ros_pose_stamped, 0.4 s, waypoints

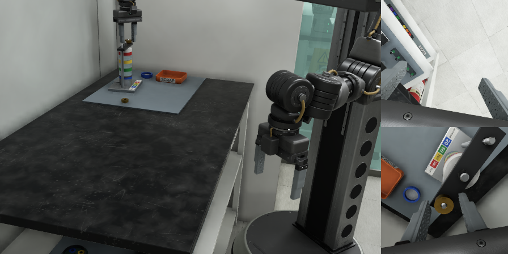R 456 -699 981, 0 0 -100, 99 13 0, 43. L 549 348 880, 0 0 -100, 0 100 0, 110. Base. Camera 1145 935 1348, -49 -78 -39, -86 51 4
right_pose: {position: {x: 0.4560, y: -0.6994, z: 0.9805}, orientation: {x: -0.660, y: -0.751, z: 0.000, w: 0.001}}
right_gripper: {position: 0.0432}
left_pose: {position: {x: 0.5492, y: 0.3477, z: 0.8800}, orientation: {x: 0.000, y: -1.000, z: 0.000, w: 0.000}}
left_gripper: {position: 0.1100}
base: {forward: 0.0000, left: 0.0000, turn_left: 0.000}

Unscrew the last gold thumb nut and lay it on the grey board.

right_pose: {position: {x: 0.4562, y: -0.6995, z: 0.9812}, orientation: {x: -0.659, y: -0.752, z: 0.000, w: 0.001}}
right_gripper: {position: 0.0272}
left_pose: {position: {x: 0.5492, y: 0.3478, z: 0.8800}, orientation: {x: 0.000, y: -1.000, z: 0.000, w: 0.000}}
